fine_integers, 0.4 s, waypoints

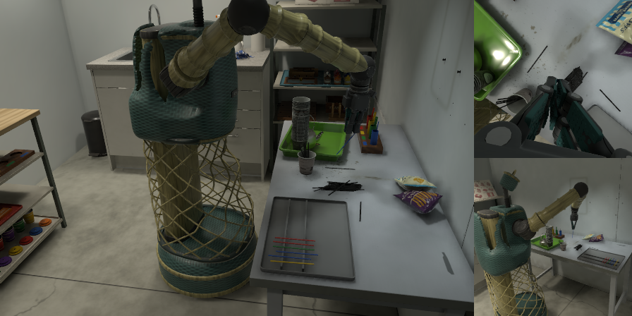R 723 -109 215, -6 7 -100, 56 -82 -9, 3. Base. Camera 874 -1502 778, -37 82 -45, 92 39 -4
72273,-10909,21540,-29224,-9021,652,320,0,0,0

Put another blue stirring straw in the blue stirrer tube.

73600,-962,23744,-28504,-9699,-1907,433,-1,1,-1
